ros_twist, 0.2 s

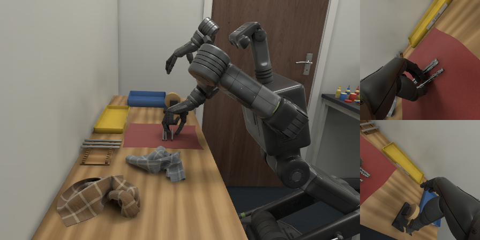R 413 -226 1023, 0 -17 -98, 100 0 0, 96, tips 15 -12 123, 21 106 124, 4 106 125, -13 107 122, -28 104 102. L 455 -3 820, 14 20 -97, -99 6 -13, 17, tips 16 -30 125, 24 -62 125, 6 -62 125, -10 -40 66, -21 -39 59. Base. Camera 539 1079 1231, -10 -94 -32, -100 8 6

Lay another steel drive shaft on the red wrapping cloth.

right_twist: {linear: {x: 0.000, y: 0.000, z: 0.000}, angular: {x: 0.00, y: 0.00, z: 0.00}}
right_gripper: {position: 0.096}
right_thumb: {thumb_x: 0.000, thumb_y: 0.000, thumb_z: 0.000}
right_index: {index_x: 0.000, index_y: 0.000, index_z: 0.000}
right_middle: {middle_x: 0.000, middle_y: 0.000, middle_z: 0.000}
right_ring: {ring_x: 0.000, ring_y: 0.000, ring_z: 0.000}
right_little: {little_x: 0.000, little_y: 0.000, little_z: 0.000}
left_twist: {linear: {x: -0.002, y: 0.000, z: 0.057}, angular: {x: 0.00, y: 0.00, z: 0.00}}
left_gripper: {position: 0.017}
left_thumb: {thumb_x: -0.001, thumb_y: -0.009, thumb_z: -0.001}
left_index: {index_x: 0.000, index_y: 0.000, index_z: 0.000}
left_middle: {middle_x: 0.000, middle_y: 0.000, middle_z: 0.000}
left_ring: {ring_x: 0.000, ring_y: 0.000, ring_z: 0.000}
left_little: {little_x: 0.000, little_y: 0.000, little_z: 0.000}
cmd_vel: {linear: {x: 0.000, y: 0.000}, angular: {z: 0.00}}
